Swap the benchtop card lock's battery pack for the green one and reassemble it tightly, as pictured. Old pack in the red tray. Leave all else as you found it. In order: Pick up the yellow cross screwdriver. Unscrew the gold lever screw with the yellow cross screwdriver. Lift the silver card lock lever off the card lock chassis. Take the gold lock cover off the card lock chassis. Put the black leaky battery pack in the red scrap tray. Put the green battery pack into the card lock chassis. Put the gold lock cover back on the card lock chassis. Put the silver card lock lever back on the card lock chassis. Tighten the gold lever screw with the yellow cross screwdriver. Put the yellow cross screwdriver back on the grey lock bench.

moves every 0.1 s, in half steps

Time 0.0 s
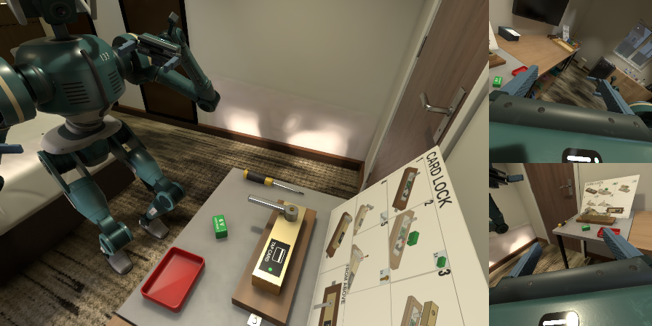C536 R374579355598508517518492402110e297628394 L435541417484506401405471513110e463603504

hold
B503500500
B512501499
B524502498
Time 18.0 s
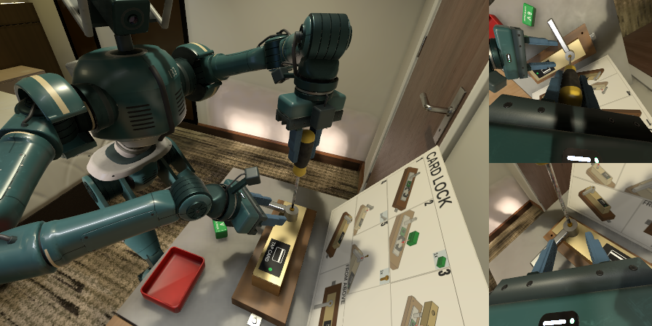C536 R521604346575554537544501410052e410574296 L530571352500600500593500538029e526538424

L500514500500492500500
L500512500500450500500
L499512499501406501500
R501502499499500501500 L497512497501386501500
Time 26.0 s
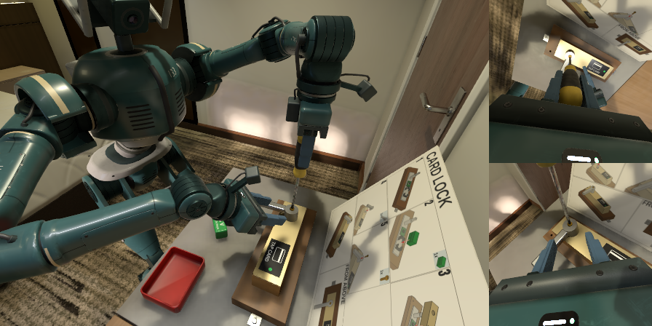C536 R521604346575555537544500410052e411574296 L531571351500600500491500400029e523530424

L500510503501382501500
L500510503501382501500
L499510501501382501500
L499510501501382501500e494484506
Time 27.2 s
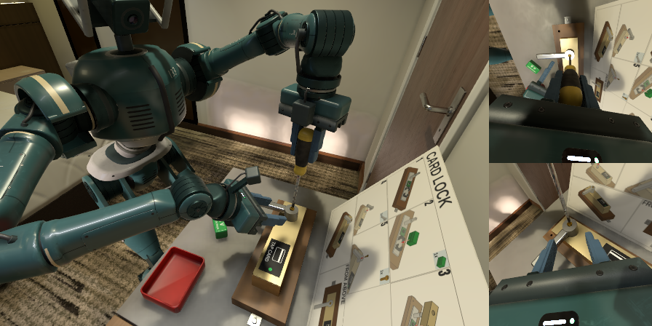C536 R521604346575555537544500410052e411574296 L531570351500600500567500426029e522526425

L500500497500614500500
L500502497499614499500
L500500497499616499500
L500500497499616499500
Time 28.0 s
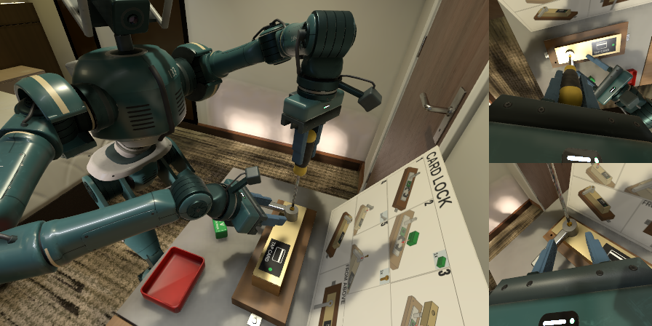C536 R521604346575555537544500410052e411574296 L530570350500600500418500443029e523532423

L497500500499616499500
L497500500499616499500
L496500501500614500500
L496500501500614500500
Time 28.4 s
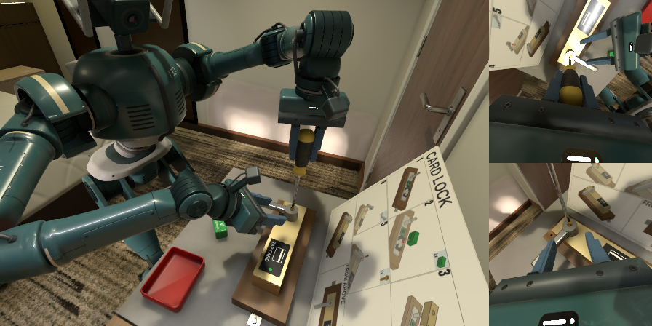C536 R521604346575555537544500410052e411574296 L529570350500600500403500525029e524534423

L497500503500616500500
L498500504499616501500
L497500503499616501500e503502503
L500500503500616500500
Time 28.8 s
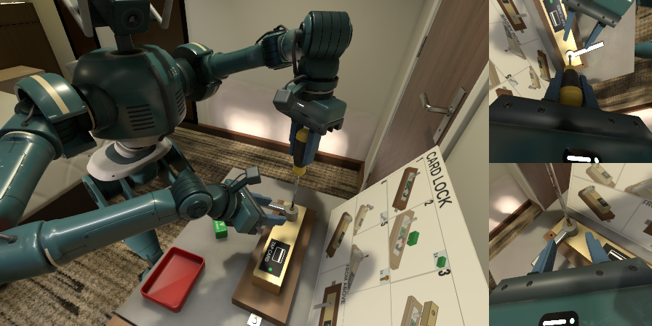C536 R521604346575555537544500410052e411574296 L529570350500600500446500584029e525535423

L500498503499616499500
L500500503499608499500
L500510503500568500500
L500520500501518501500
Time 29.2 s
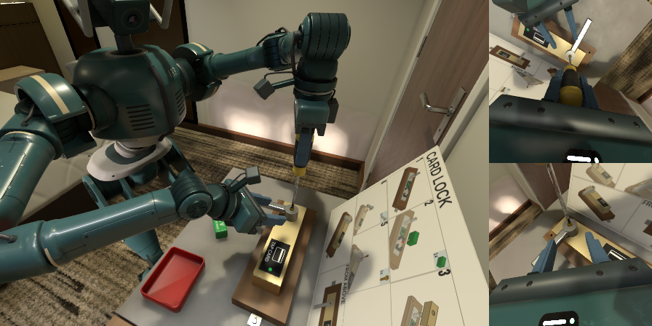C536 R521604346575555537544500410052e411574296 L529571351500600500516500599029e526536424

L500516497500456500500
L500510497501410499500
L502510496501388501500
L503510497501382501500
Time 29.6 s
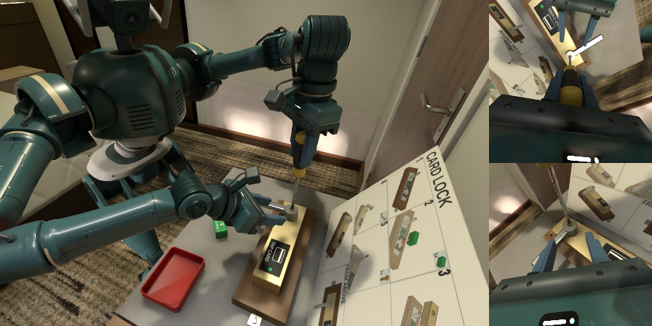C536 R521604346575555537544500410052e411574296 L529571350500600500454500589029e525536423

L503510497501382501500
L502510496503382500500
L503510497503382500500
L503510497503382500500
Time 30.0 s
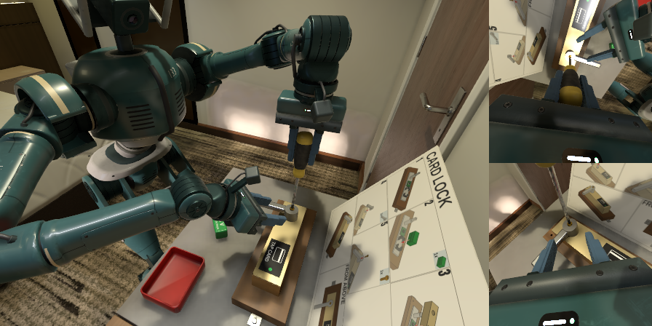C536 R521604346575555537544500410052e411574296 L529571350500600500406500533029e525535423

L504510499501382501500e497490503
L504510499501382501500
L503510500501382501500
L503510500501384501500
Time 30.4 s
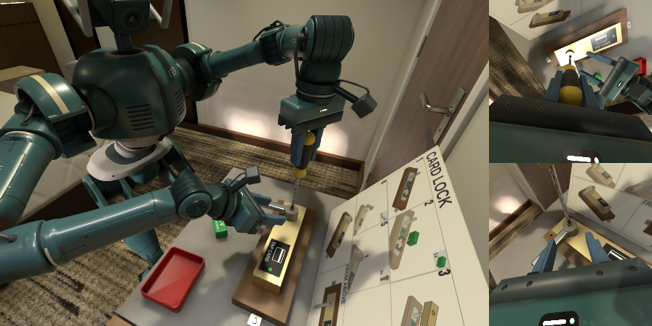C536 R521604346575555537544500410052e411574296 L530571350500600500419500441029e524532424

L503510500501382501500
L503510500501382501500
L501510501501382501500
L501510501501382501500
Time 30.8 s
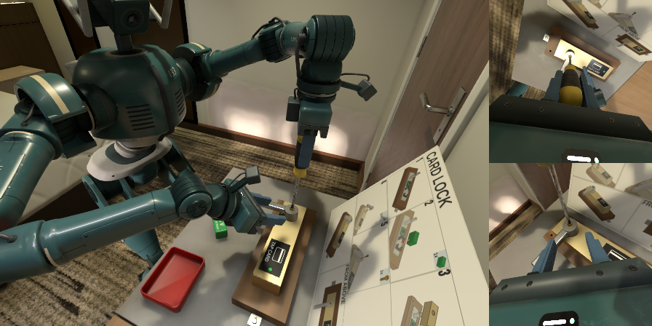C536 R521604346575555537544500410052e411574296 L531571351500600500491500400029e523530424

L501510501501382501500
L500510503501382501500
L499510501500382500500
L499510501500384500500e494484506
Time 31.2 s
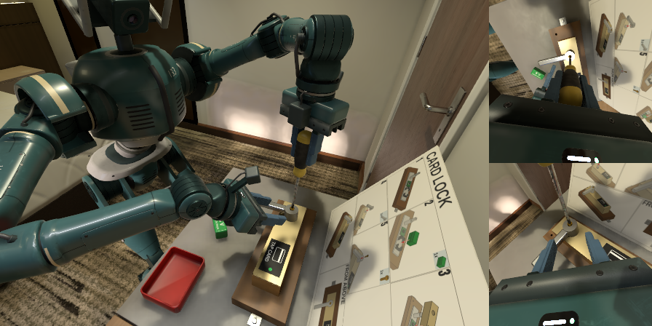C536 R521604346575555537544500410052e411574296 L530571351500600500561500421029e523528425

L499510501501382501500e493482504
L499510499501390501500
L499510499500430500500
L499510499500472500500
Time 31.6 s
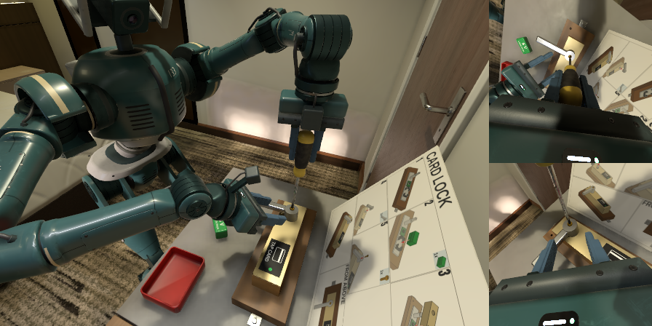C536 R521604346575555537544500410052e411574296 L530571352500600500598500482029e521525426

L501510499
hold
L501508499
L501498499
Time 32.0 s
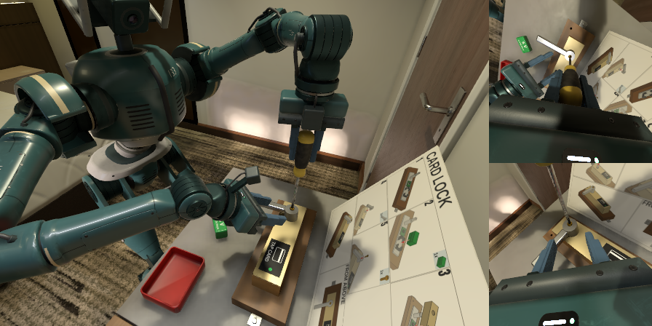C536 R521604346575555537544500410052e411574296 L530571352500600500598500483029e521525426

L501490499500506500500
L501488499499546499500
L501492499499590499500
L503498497500610500500
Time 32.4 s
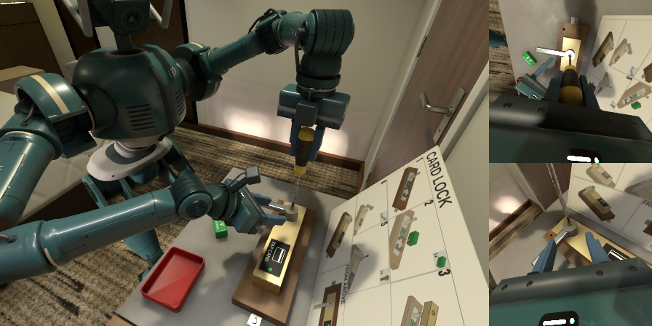C536 R521604346575555537544500410052e411574296 L530569351500600500582500442029e521525426

L503500497500614500500
L500500497499616499500
L500500497499616499500
L500500497499616499500
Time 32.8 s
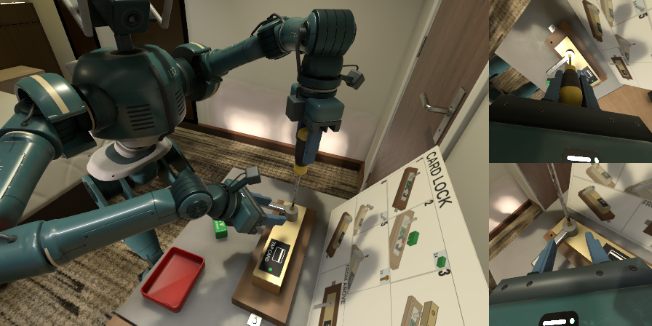C536 R521604346575555537544500410052e411574296 L531569351500600500521500402029e522528425

L499502496500616500500
L499500496500616500500
L497500497499616499500
L497500500499616499500
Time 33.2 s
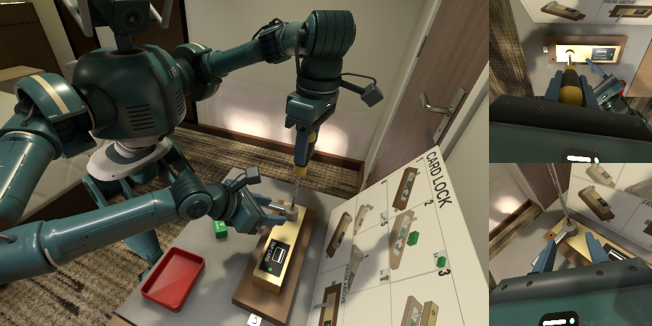C536 R521604346575555537544500410052e411574296 L530570350501600500432500427029e523531423

L497500500500616500500
L497500497500616500500
L496500498499616501500
L496500501500616500500
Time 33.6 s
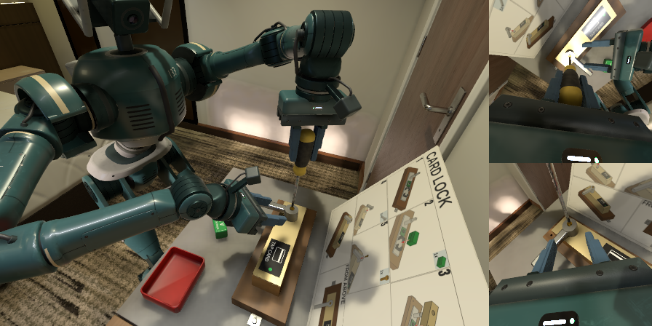C536 R521604346575555537544500410052e411574296 L530570350500600500400500493029e524533423

L497500503499616499500
L496500501500616500500
L500500503500616500500
L500500503500614500500
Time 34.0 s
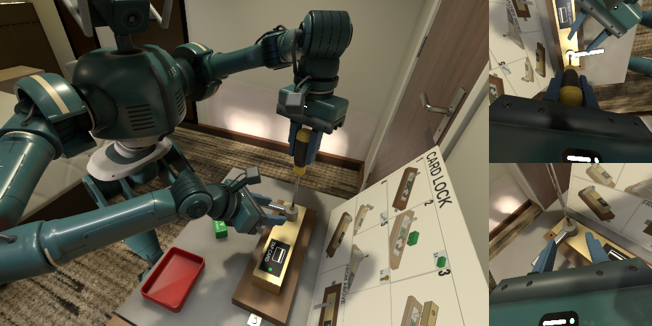C536 R521604346575555537544500410052e411574296 L529570350500600500438500578029e524535423

L498498504500614500500
L498498504500616500500
L500502503499608501500
L501512501500568500500
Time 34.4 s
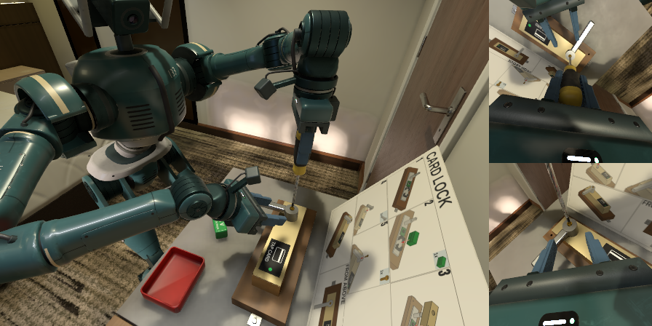C536 R521604346575555537544500410052e411574296 L529570351500600500512500599029e525537423

L500520500500518500500e504504507
L499514499500456500500
L500510497500408500500
L502510496501386501500
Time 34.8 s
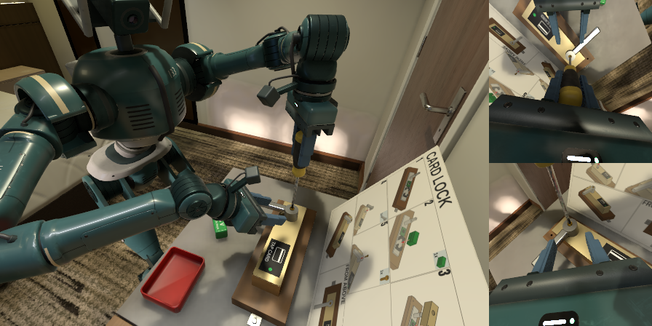C536 R521604346575555537544500410052e411574296 L529571351500600500473500596029e526536424

L502510496501384501500
L502510496503384500500
L502510496503382500500
L503510497501382501500
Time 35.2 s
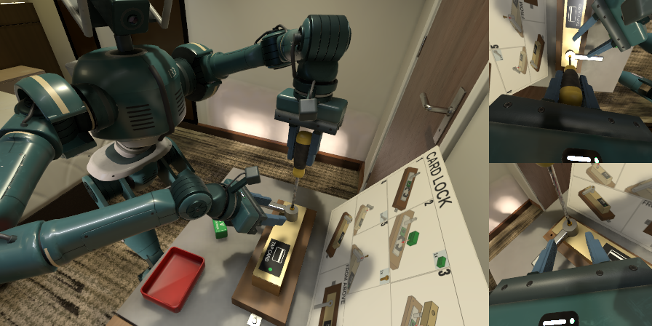C536 R521604346575555537544500410052e411574296 L529571350500600500410500544029e525535423

L504510499501382501500
L504510499501382501500
L504510499501382501500
L504510499501382501500
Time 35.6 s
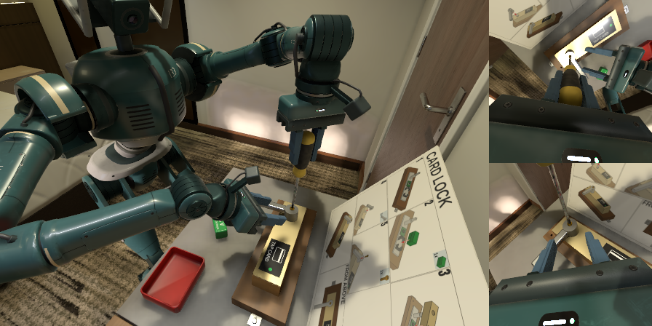C536 R521604346575555537544500410052e411574296 L530571350500600500408500460029e524533423

L503510500501382501500
L503510500503382500500e496488507
L503510500501382501500
L501510501501382501500
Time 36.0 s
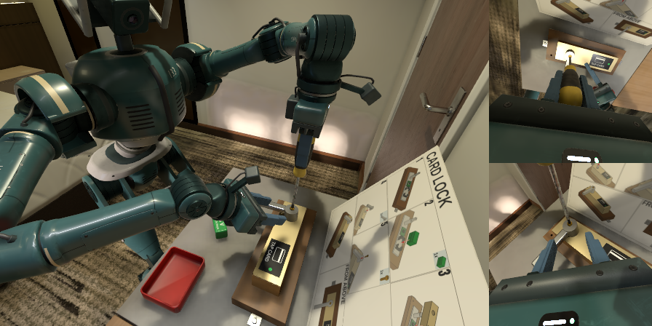C536 R521604346575555537544500410052e411574296 L531571350500600500470500405029e523531424

L501510501500382500500
L501510501500382500500
L501510501501382501500
L500510500501382501500
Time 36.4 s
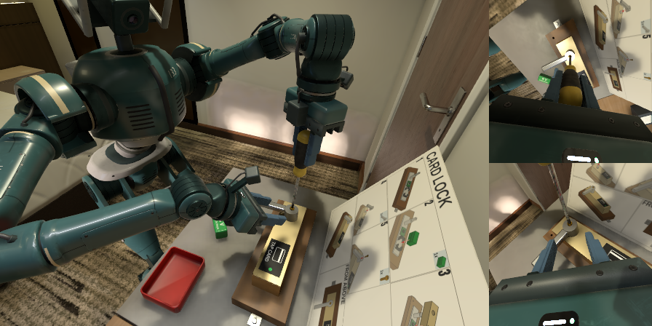C536 R521604346575555537544500410052e411574296 L531571351500600500553500415029e523529425

L499510501501382501500
L499510501500382500500
L497508500500390500500
L499498499500428500500
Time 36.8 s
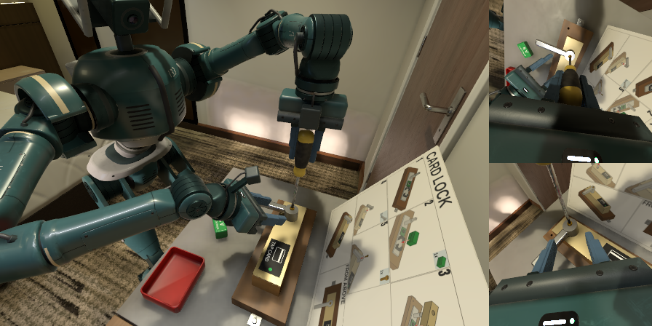C536 R521604346575555537544500410052e411574296 L530571352500600500597500478029e522526426

L500490497500480500500
L503488497500542500500
L501492499499590499500
L503498497499610499500
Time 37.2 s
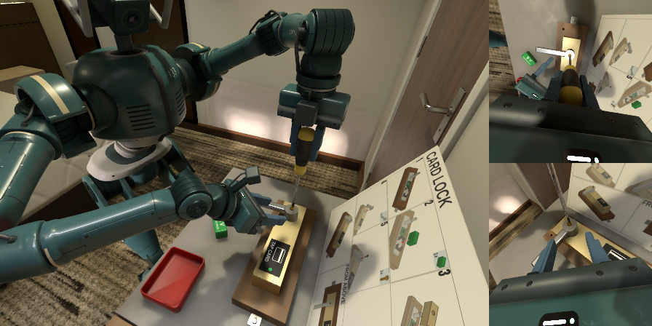C536 R521604346575555537544500410052e411574296 L530569351500600500581500442029e522526425

L503500497500614500500
L500500497500616500500
L500500497499616499500
L500500497499614499500
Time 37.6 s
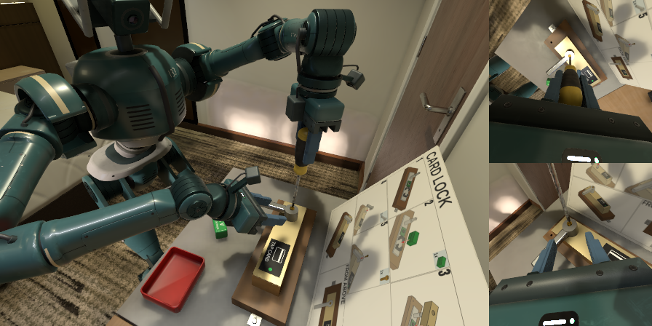C536 R521604346575555537544500410052e411574296 L531569350500600500510500401029e523529424

L500500497500616500500
L499500496500616500500
L497500497500614500500e499504499
L496500498497616500500
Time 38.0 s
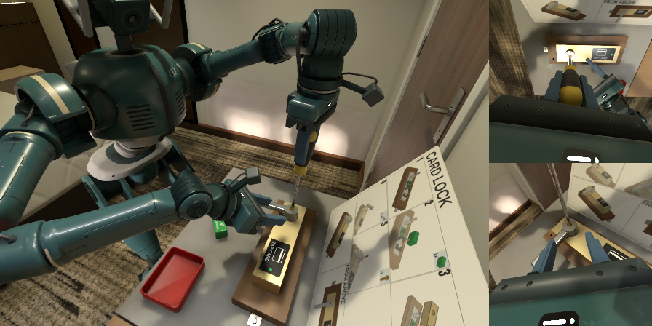C536 R521604346575555537544500410052e411574296 L530569350500600500431500427029e523531423

L496500498497616500500
L497500500500614500500
L497500500500616500500
L497500500499618499500
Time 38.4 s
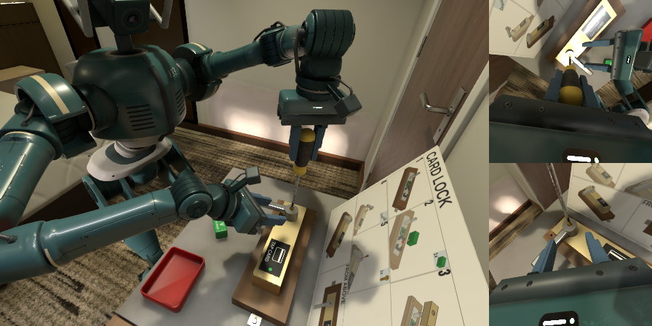C536 R521604346575555537544500410052e411574296 L530569350500600500400500493029e523533423

L499500501499616499500
L497500503500616500500
L497500503500616500500
L497500503500616500500
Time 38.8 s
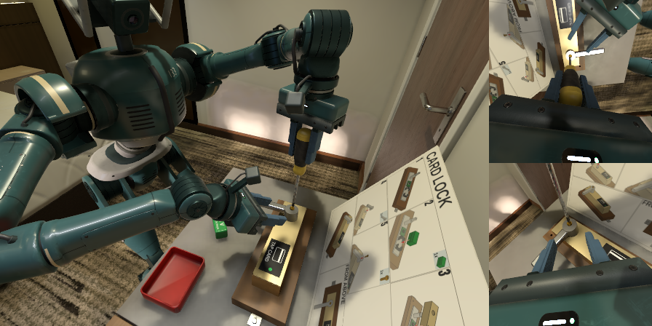C536 R521604346575555537544500410052e411574296 L529569350500600500438500579029e524535423

L498500504500616500500
L500500503500614500500
L500500503499608501500
L500500503500568500500
